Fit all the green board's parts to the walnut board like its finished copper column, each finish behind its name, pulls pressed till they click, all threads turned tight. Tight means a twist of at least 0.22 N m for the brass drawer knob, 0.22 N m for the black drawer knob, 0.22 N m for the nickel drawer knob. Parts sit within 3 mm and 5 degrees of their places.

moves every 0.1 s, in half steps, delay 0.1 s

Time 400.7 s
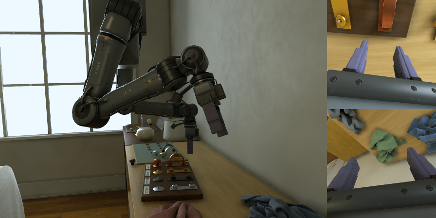C505 R537533413525590463534527590094e443520453 L531589581500600500503500600051e445525587

L434496596502474501500e446488471
L425498591502476501500e449486468
L422498591500476500500e461486460
L425498591500476500500e477488455
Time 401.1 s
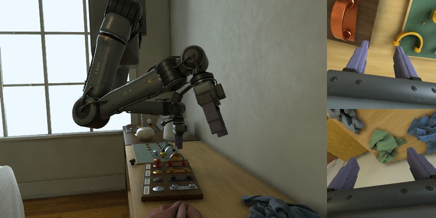C505 R537533413525590463534527590094e443520453 L516588603500600499483501599051e435522578

L428504584502476501500e488492464
L436516574502478501500
L454534556502486501500
L474548535500492500500
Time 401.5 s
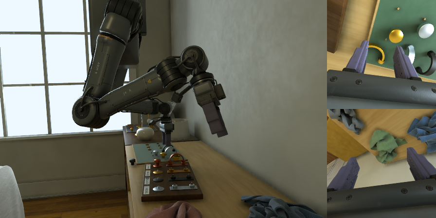C505 R537533413525590463534527590094e443520452 L501591620500600499466501594051e432521576

L487544515
L495532503
L500516500
hold
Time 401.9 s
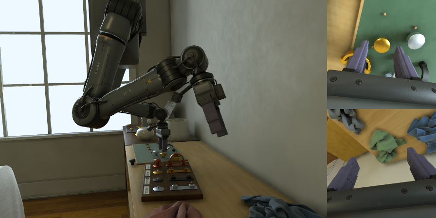C505 R537533413525590463534527590094e443520452 L498599623500600499464501593051e427520584

hold
hold
hold
hold
L500510500
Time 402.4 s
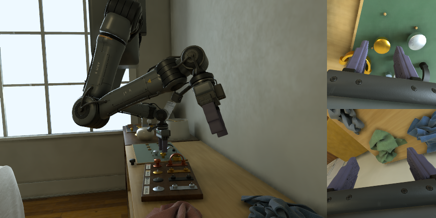C505 R537533413525590463534527590094e443520452 L498599623500600499464501593051e427520584

L500522500
L499526502503500500500
L500524500
L499520502500500500500
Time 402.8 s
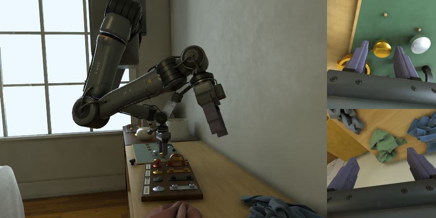C505 R537533413525590463534527590094e443520452 L498604623500600500464500593051e424519591

L502516501
L500510500
hold
hold
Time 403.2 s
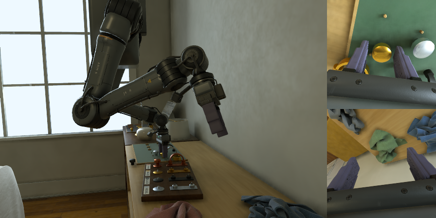C505 R537533413525590463534527590094e443520452 L498607624500600500464500593051e424519592

L500500500500500500460
L500500500500500500460
L500500500500500500460
hold
L500500500500500500460
L500500500500500500466
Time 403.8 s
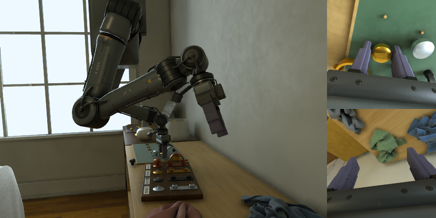C505 R537533413525590463534527590094e443520452 L498607624500600500464500593034e424519592

hold
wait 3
L500486500
L501470498
L503458500
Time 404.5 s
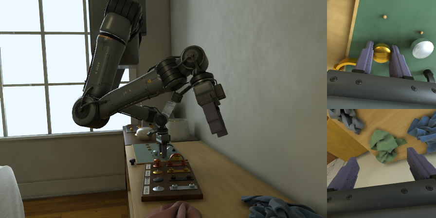C505 R537533413525590463534527590094e443520452 L498605623500600500464500593033e424519589

L502452501
L502460501
L500474500
L500486500
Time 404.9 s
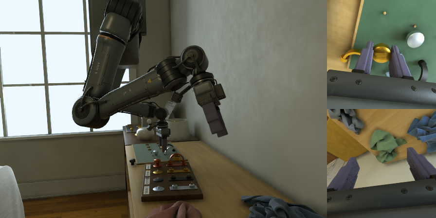C505 R537533413525590463534527590094e443520452 L498596623500600500464500593033e428520580

hold
hold
B500500501
B499496508
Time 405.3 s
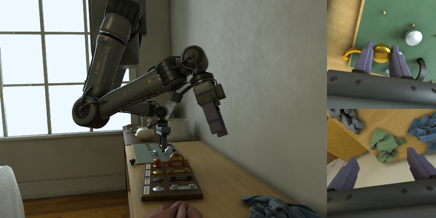C505 R537533413525590463534527590094e443520452 L498595624500600500464500593033e429520580

B497489520
B495481535
B493474548
B492469558
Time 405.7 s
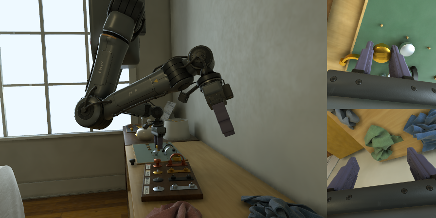C505 R547533414528590466525527593094e449520444 L487595620500600500455500589033e423520569

B491465565
B491463570
B491462571
B492463568
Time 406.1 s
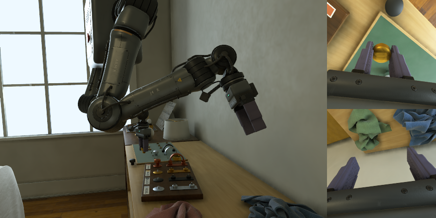C505 R567533419535590473505528596094e465520428 L465595608500600500437500578033e413520545

B492467562
B493472554
B494477544
B496484531
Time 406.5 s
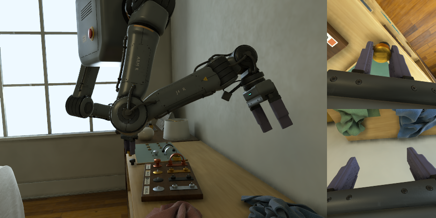C505 R582533427539590479488528595094e480520418 L449595595500600500425500566033e408520524

B498492516
hold
hold
hold
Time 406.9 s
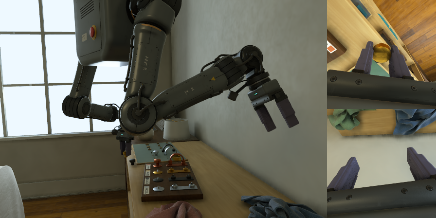C505 R584533429539590480485527595094e483520417 L447595593500600500423500564033e408520521

hold
hold
hold
L517496496500498500500
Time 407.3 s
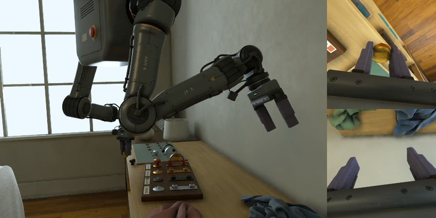C505 R584533429539590480485527595094e483520417 L447595593500600500423500564033e408520521

L538494492500496500500
L564490485500494500500
L583488481500490500500
L600486473500488500500
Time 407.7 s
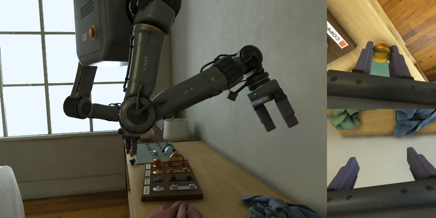C505 R584533428539590480485527595094e483520417 L460593590500600500420500560033e409521523

L605482464500488500500
L597480445501488498500
L584482427500486497500
L562484406498486499500
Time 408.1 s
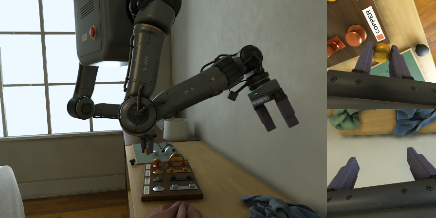C505 R584533429539590480485527595094e483520417 L481589578500600500414500551033e409522529

L547484396500486500500
L534492396500486500500
L526504405498488499500
L520526431
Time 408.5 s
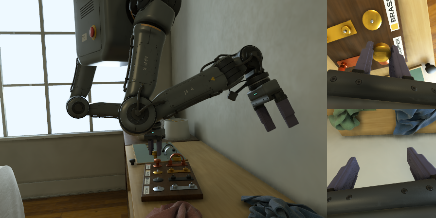C505 R584533428539590480485527595094e483520417 L490588556500600501409499542033e403522537

L512546461498498499500
L504542483
L501530496
L500516500
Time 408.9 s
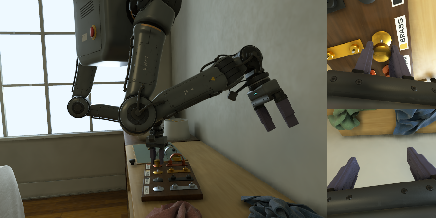C505 R584533428539590480485527595094e483520417 L491596550500600500409500541033e404522543

hold
hold
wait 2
L500502500
L499504502
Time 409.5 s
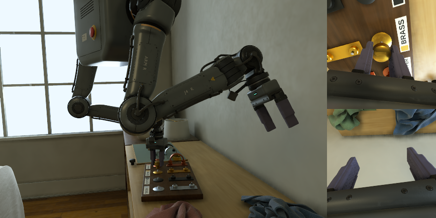C505 R584533428539590480485527595094e483520417 L491597550500600500409500541033e404522543

L500508503
L500508503
L502508501
L500508500
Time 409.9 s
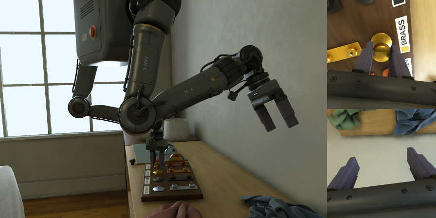C505 R584533428539590480485527595094e483520417 L491599550500600500409500541033e404522543

L500510500
L500510503
L502506501
L502498501
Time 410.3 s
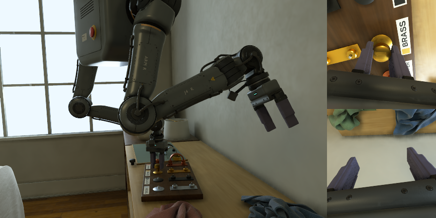C505 R584533428539590480485527595094e483520417 L491600550500600500409500541033e405522544

hold
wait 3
L500498503
hold
L500498503500526500500
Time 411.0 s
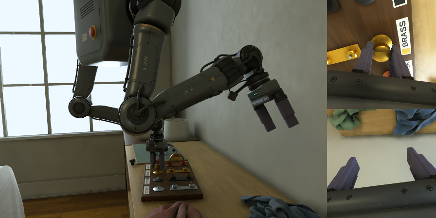C505 R584533428539590480485527595094e483520417 L491600550500600500409500541033e405522544

L503498503500570500500
L503498503500596500500
L504498501500602500500
L504498501501604498500
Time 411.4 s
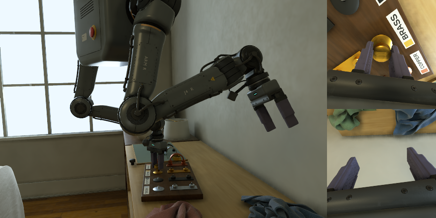C505 R584533428539590480485527595094e483520417 L491600550500600500443500582033e407523549

L506498499501604498500e522500552
L506498499501602498500
L505498497501602498500
L505498497501604498500
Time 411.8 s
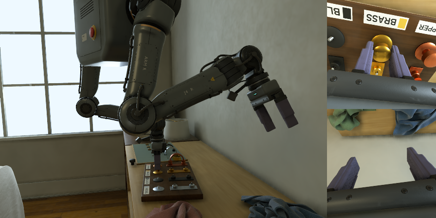C505 R584533429539590480485527595094e483520417 L491600550500600500518500598033e412522560

L505498497501604498500
L505498494500604497500
L505498494498604499500
L504498493498604499500
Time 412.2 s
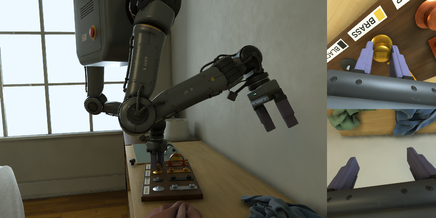C505 R584533429539590480485527595094e483520417 L491600550500600500583500556033e419519575

L504498493498604499500
L501498493498606499500
L501498493498604499500
L499498492498604499500
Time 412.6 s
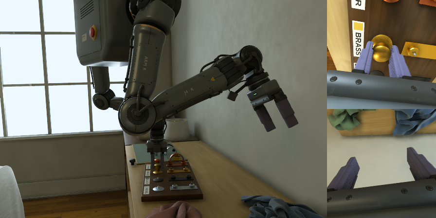C505 R584533429539590480485527595094e483520417 L491600550500600500598500480033e426514586

L498498493498604499500
L498498493500604500500
L497498495500604500500
L497498495500604500500
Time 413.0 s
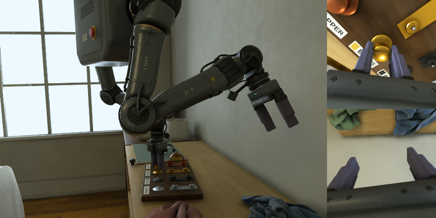C505 R584533429539590480485527595094e483520417 L491601550500600500555500416033e433508594

L495498496499604502500
L495498496499604502500
L494498498500604500500
L496498499499604502500
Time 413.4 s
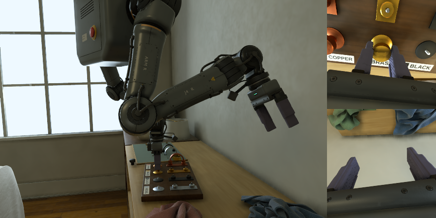C505 R584533429539590480485527595094e483520417 L491601550500600500479500402033e440503600

L496498499499604502500
L497498500500602500500
L497498500502602501511
L497498500502604501500
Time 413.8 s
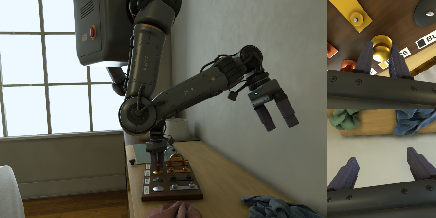C505 R584533428539590480485527595094e483520417 L491601550500600500416500446033e448498603

L499498502500602500500
L499498502500574500500
L502500501502532501500
hold
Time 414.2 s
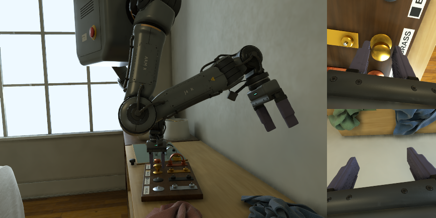C505 R584533429539590480485527595094e483520417 L491600551500600500400500506044e453494605

L500500500500500500500
hold
hold
hold
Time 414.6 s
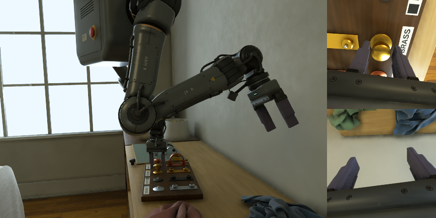C505 R584533429539590480485527595094e483520417 L491600551500600500400500507044e453493605

L501500498500456500500e478516495
L500500500500410500500
L497500500500396500500
L500500500500398500500
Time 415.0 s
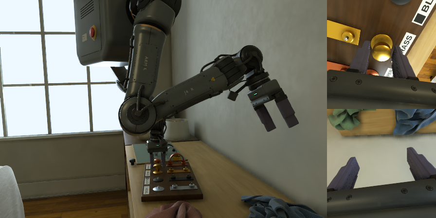C505 R584533428539590480485527595094e483521417 L491600550500600500407500464044e447498603

L501500498500398500500
L500500500500396500500
L500500500500396500500
L500500500500396500500
